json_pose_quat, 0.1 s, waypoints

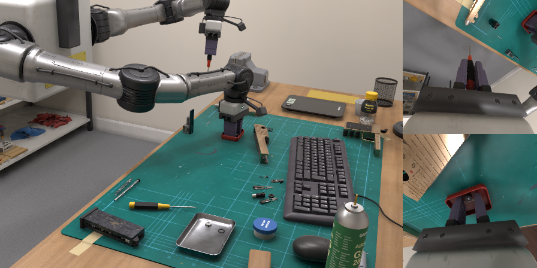R 579 141 17, 0 -1 -100, -22 -97 1, 21. L 417 369 204, 0 -17 -99, 34 -93 16, 14. Base. Camera 919 -1139 554, -30 87 -38, 94 34 5
{"right": {"position": [0.579, 0.141, 0.017], "rotation": [0.003, 0.994, -0.112, 0.000], "gripper": 0.021}, "left": {"position": [0.417, 0.369, 0.204], "rotation": [0.084, 0.981, 0.174, -0.014], "gripper": 0.014}, "base": [0.000, 0.000, 0.000]}

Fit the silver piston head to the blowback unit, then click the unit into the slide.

{"right": {"position": [0.579, 0.141, 0.034], "rotation": [0.002, 0.994, -0.112, -0.003]}, "left": {"rotation": [0.089, 0.981, 0.170, -0.011], "gripper": 0.000}}
